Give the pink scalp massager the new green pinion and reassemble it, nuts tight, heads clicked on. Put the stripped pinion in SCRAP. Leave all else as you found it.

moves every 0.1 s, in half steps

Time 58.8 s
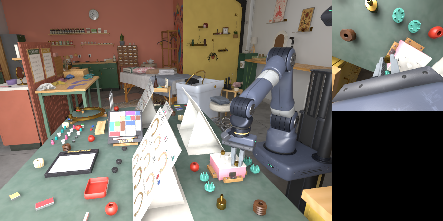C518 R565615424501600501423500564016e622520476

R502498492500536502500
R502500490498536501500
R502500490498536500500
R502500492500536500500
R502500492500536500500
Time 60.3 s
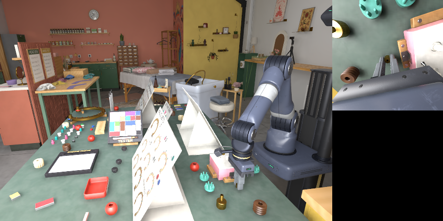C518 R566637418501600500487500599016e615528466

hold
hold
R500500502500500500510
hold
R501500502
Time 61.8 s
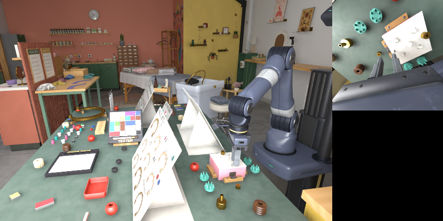C518 R565616428500600500511500599026e623518479

R495500561500538500500
R495498561500538500500
R494498558500536500500
R494498558500536500500
R494500558500536500500
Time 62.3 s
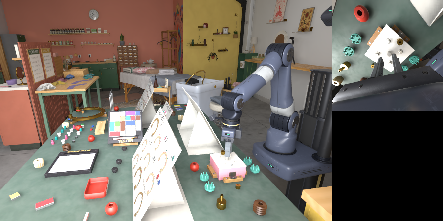C518 R562616446500600500548500588026e625516487

R494502556500536500500
R495506554500536500500
R496516542500526500500
R498534524500514500500
R500536508
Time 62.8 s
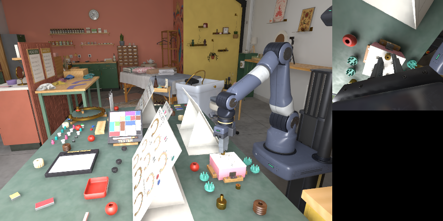C518 R561620458500600499570500572026e624515491

hold
hold
R500498500
hold
hold
R501500502500500500474
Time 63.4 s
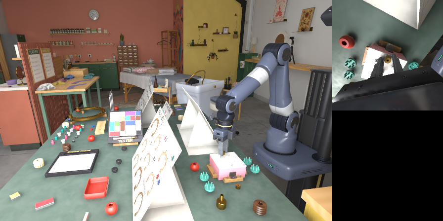C518 R561622458500600499570500572025e623515490

hold
hold
hold
R500498500500492500500
R500498500500454500500
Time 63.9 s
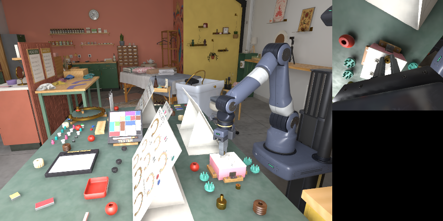C518 R561623458500600500564500577016e623515490

R500498500500412500500
R500498502500394500500
R500498502502392500500
R500498502502392500500
R500498502502390500500
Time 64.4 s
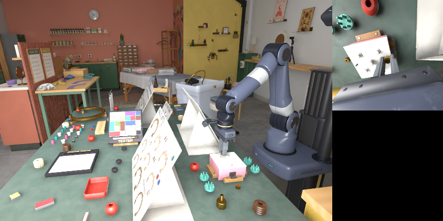C518 R561622458500600500470500595016e623515490

R500498502502390500500
R500498502502392500500
R500498502502390500500
R500498502502390500500
R500498502502392500500
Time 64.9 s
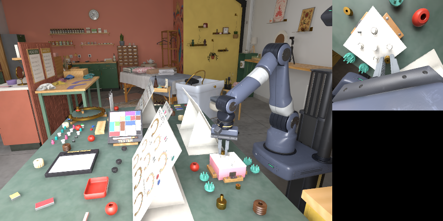C518 R561622458500600500405500532016e623515490

R500498502502392500500
R500498502500390502500
R500498502500390502500
R500498502501392502500
R500498502501390502500
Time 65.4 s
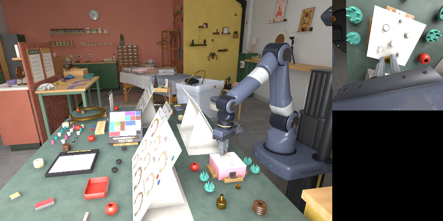C518 R561622458500600500432500427016e624515490

R500498502500392500500
R500498502500392500500
R500498502500392500500
R500498502500400502500
R500498502500436502500
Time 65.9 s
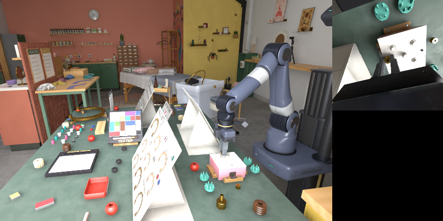C518 R561622458500600499521499402016e624515490

hold
hold
R500498502500500500500
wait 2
R500498502500500500510
hold
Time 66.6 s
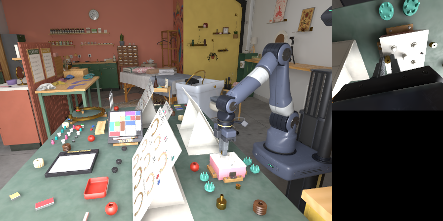C518 R561622458500600499526499403022e624515490

hold
hold
R502500500500508500500
R502500500500548500500
R502500500500588500500
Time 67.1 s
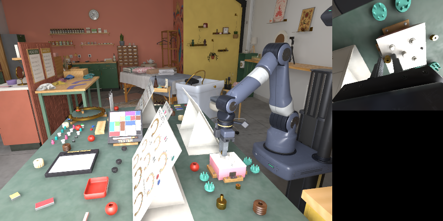C518 R561622458500600500501500400026e624515490

R500500502500606500500
R500498502500608500500
R501498502500610502500
R502498500500610502500
R500500500498608500500
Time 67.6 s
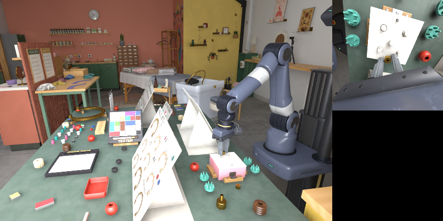C518 R561622458499600500414499449026e624515490

R500500502498610500500
R501498502500610500500
R501498502500610500500
R500500502498610500500
R501500502498610500500
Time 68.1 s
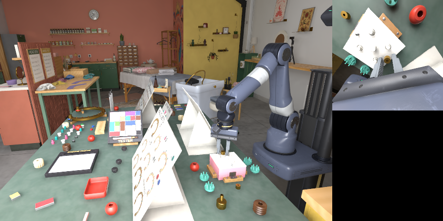C518 R561622458500600500413500549026e623515490

R502498500500610500500
R502498500500608500500
R500500500500610500500
R501500502498610500500
R501498502498610500500
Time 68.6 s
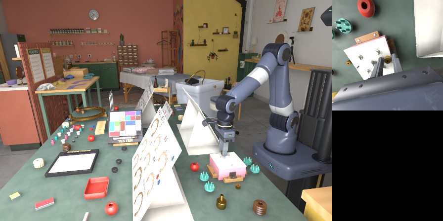C518 R561622458501600500498500600026e623515490

R501498502500610500500
R500500500500608500500
R500500500500608502500
R500498500500608502500
R502498500498610500500
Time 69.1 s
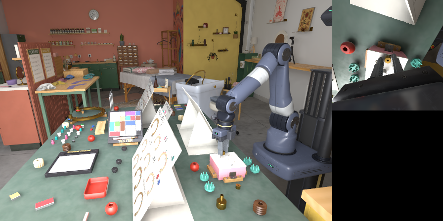C518 R561622458500600500585500552026e623515490

R501500502498612500500
R501500502500610500500
R500498500500610500500
R500498500500610502500
R501500502500608502500
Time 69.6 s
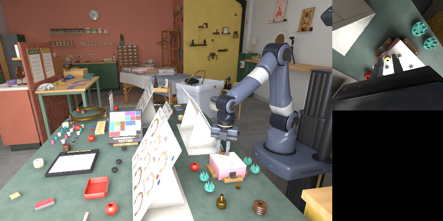C518 R561622458500600500588500452026e623515490

R501500502498602500500
R500498502498564500500
R500498500500520500500
hold
R501500502500500500500
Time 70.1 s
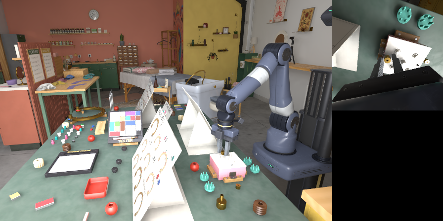C518 R561622458500600500563500422026e624515490

R501500502500500500474
hold
hold
hold
R500498502500492500500
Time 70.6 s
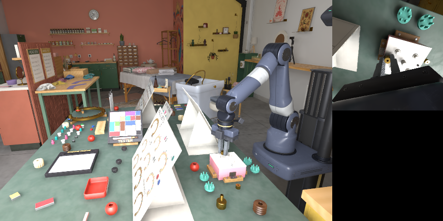C518 R561622458500600500563500423016e624515490

R500498500500456500500
R500498500500418500500
R500498500500402500500
R500498502500398500500
R500498502500396500500
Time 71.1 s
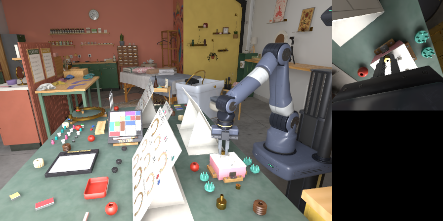C518 R561622458500600499600500492016e623515490

R500498502500398500500
R500498500502398500500
R500498500502398500500
R500498502500398500500
R500498502500398500500
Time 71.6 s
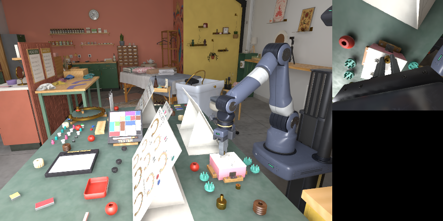C518 R561622458500600500563500578016e623515490

R500498502500398500500
R500498502500396500500
R500498502500396500500
R500498502502398500500
R500498502502400500500
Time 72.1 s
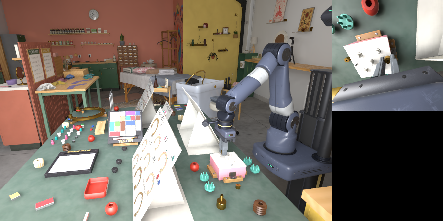C518 R561622458500600500480500598016e623515490

R500498502502398500500
R500498502502396500500
R500498502502398500500
R500498502502396500500
R500498502502396500500
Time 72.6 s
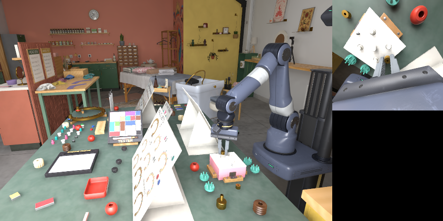C518 R561622458500600500407500538016e623515490

R500498502501398502500
R500498502500396502500
R500498502500398500500
R500498502501398502500
R500498502500396502500
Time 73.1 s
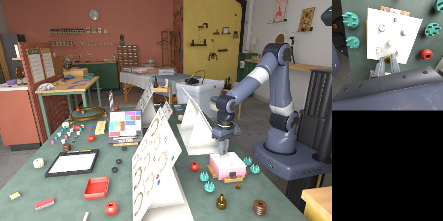C518 R561622458500600500423500436016e624515490

R500498502500398500500
R500498502500400500500
R500498502500398500500
R500498502500398500500
R500498502501406502500
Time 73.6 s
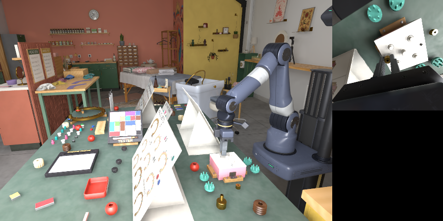C518 R561622458500600499499499400016e624515490

R500498502501440502500
R500498502500478500500
hold
hold
R500498500500502500510
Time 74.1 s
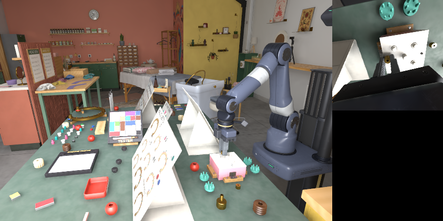C518 R561622458500600500526500403017e624515490

hold
hold
R501500502
R501500502500508500500
R501500502500544500500
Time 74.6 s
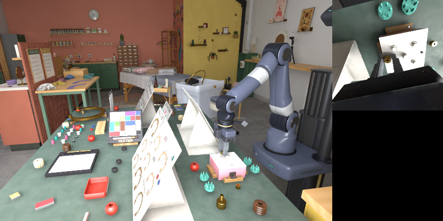C518 R561622458500600500519500402026e624515490

R501500502500582500500
R502498500500598500500
R500498500500600500500
R500498502500600502500
R501500502500604502500
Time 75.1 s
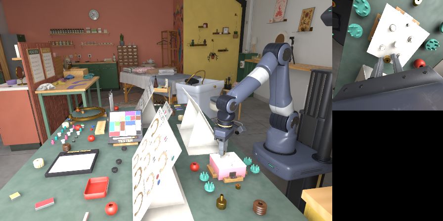C518 R561622458499600500432500427026e624515490

R501500502498602500500
R500500502498602500500
R500498502500602500500
R502498500500602500500
R502500500498604500500
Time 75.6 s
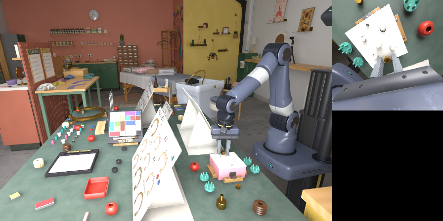C518 R561622458500600500401500515026e624515490

R501500502498602500500
R501498502500602500500
R502498500500602500500
R500498500500604500500
R500500502500602500500
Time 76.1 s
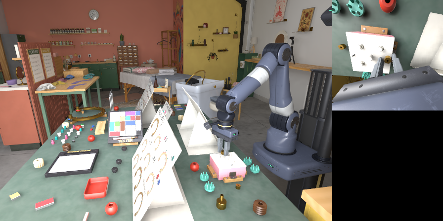C518 R561622458500600501449500586026e623515490

R501500502498602500500
R501498502498602501500
R500498500500600500500
R500500500500602500500
R502500500500602500500
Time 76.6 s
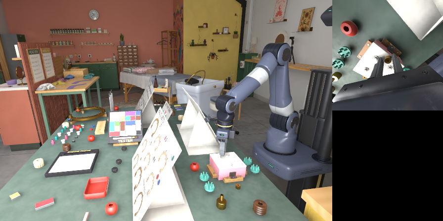C518 R561622458500600500552500586026e623515490

R501498502498602500500
R500498502498602501500
R502500500500602502500
R502500500500600500500
R500498502500602500500
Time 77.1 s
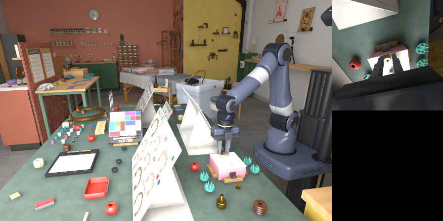C518 R561622458500600500600500505026e624515490

R500498502498604500500
R502498500498602500500
R502500500500604500500
R500500500500594500500
R500500502500558500500
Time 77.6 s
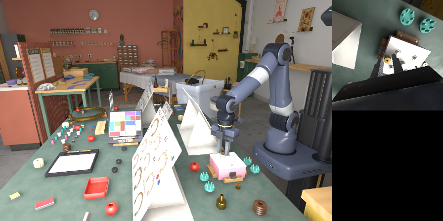C518 R561622458500600499569500428026e624515490

R500498502500520500500
hold
hold
R501500502500498500473
hold
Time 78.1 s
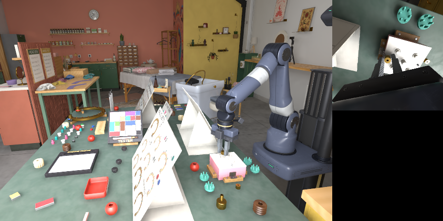C518 R561622458500600500563500422023e623515490

hold
hold
R501498502500494502500
R501498502500458500500
R501498502500418500500
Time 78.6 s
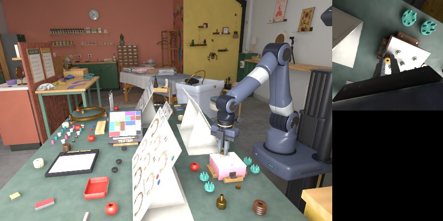C518 R561622458500600499578500438016e624515490

R501498502500400500500
R500498502502398500500
R500498502502398500500
R500498502500398500500
R500498502500396500500
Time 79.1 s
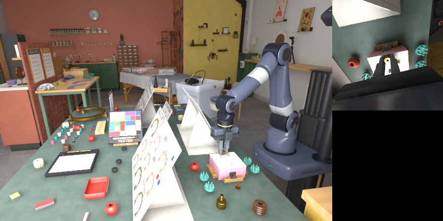C518 R561622458501600499595500530016e623515490

R500498502502398500500
R500498502502396500500
R500498502500398500500
R500498502500398500500
R500498502502396500500
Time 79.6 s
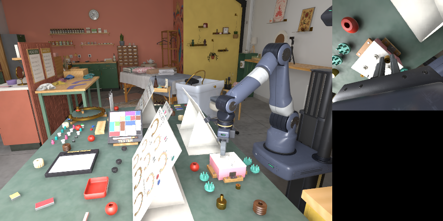C518 R561622458501600500528500596016e623515490

R500498502502398500500
R500498502500400500500
R500498502500398500500
R500498502502396500500
R500498502502398500500
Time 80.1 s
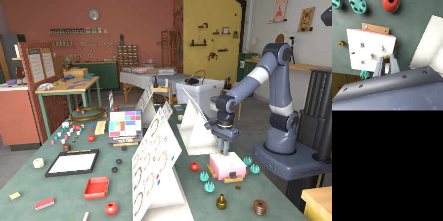C518 R561622458501600500436500577016e623515490

R500498502500396500500
R500498500500398502500
R500498500501398502500
R500498500501396502500
R500498500500398500500
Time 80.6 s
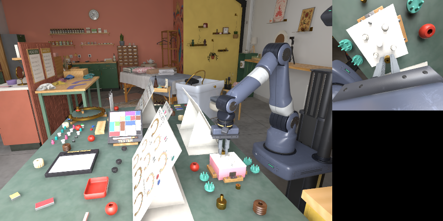C518 R561622458500600500401500490016e624515490

R500498500500398500500
R500498500500398500500
R500498500500398500500
R500498500500396500500
R500498500500396500500
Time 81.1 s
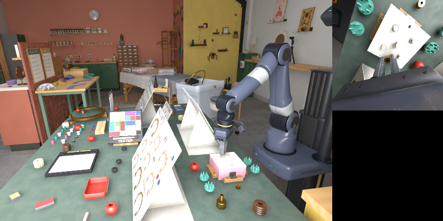C518 R561622458500600500453500412016e624515490

R500498500500398502500
R500498500500398502500
R500498500502406500500
R500498500500442500500
R500498500500478502500
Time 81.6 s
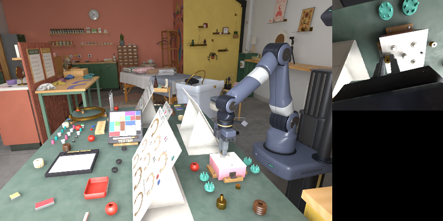C518 R561622458500600500526500403016e624515490

hold
hold
R501498502500502500510
R501498502500500500509
hold
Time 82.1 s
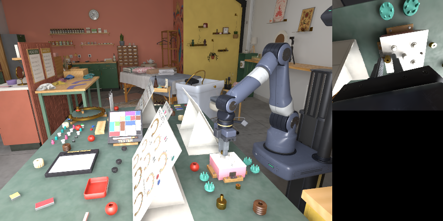C518 R561622458500600500526500404026e624515490

hold
R500500500500508502500
R500500500500544502500
R501500502500582500500
R501498502498600500500
R500498502498604500500
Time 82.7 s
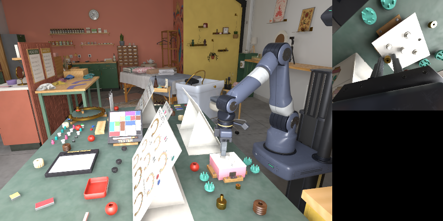C518 R561622458499600500475500403025e624515490

R500500502500602500500
R500500500500602500500
R502498500500602500500
R501498502500604500500
R501500502498604500500
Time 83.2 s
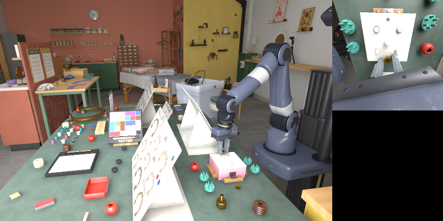C518 R561622458500600500409500458025e624515490

R501500502498602500500
R501498502500602500500
R500498500500602500500
R500500500500602500500
R501500502500600500500
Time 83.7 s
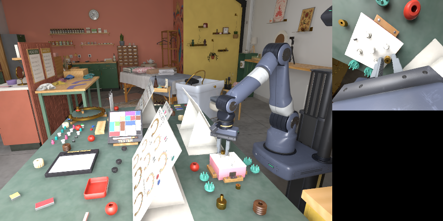C518 R561622458500600501420500560025e623515490

R501498502500602500500
R502498500498602501500
R500500500498602501500
R501500502500602500500
R501498502500602500500
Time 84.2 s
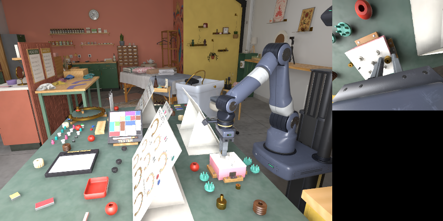C518 R561622458500600500505500600025e623515490

R500498500498602500500
R500500500498602500500
R501500502500602500500
R501498502500602500500
R500498500500602500500
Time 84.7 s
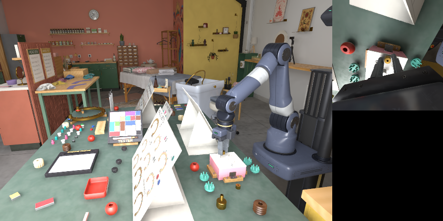C518 R561622458501600500580500560025e623515490

R500500500500604502500
R502500500500602502500
R501498502498600500500
R500498502498602500500
R500498502500602500500
